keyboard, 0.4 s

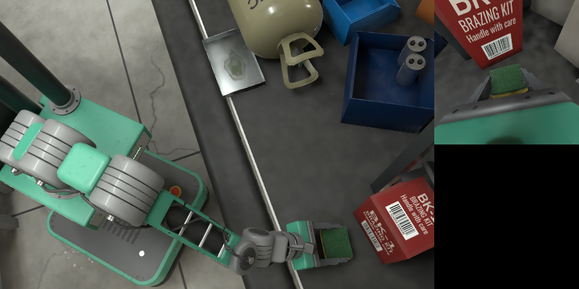R 185 1097 121, 80 60 9, 11 0 -99, 74. Camera 1120, -11 93 35, 99 12 0

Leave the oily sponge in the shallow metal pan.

> d17 w2 x2
